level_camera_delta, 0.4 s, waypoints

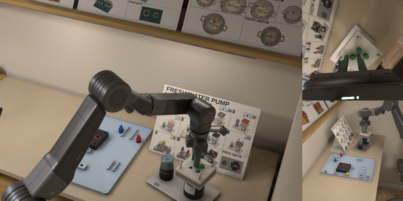R 206 1060 1181, 0 100 0, 10 0 -100, 26. Base. Camera 1219, 2 56 83, 100 -4 0

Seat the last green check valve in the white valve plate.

R495461501500500500500 B500500500
